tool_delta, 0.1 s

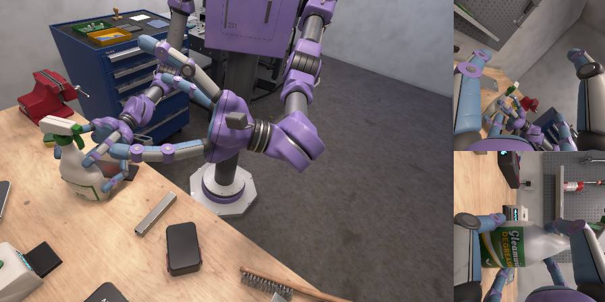R -323 481 389, -27 1 -96, -69 -70 19, 112, tips 0 -77 178, 53 2 179, 1 55 179, -80 7 178. L -109 242 339, -99 -12 12, 12 -99 -1, 195, tips 0 110 179, 110 0 179, 0 -110 179, -110 0 179. Camera 591, 7 70 71, 99 -11 0

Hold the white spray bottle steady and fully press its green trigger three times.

R493507502500500498485t498521498i469513488m512465487r536488496 L500500500t500500500m500500501
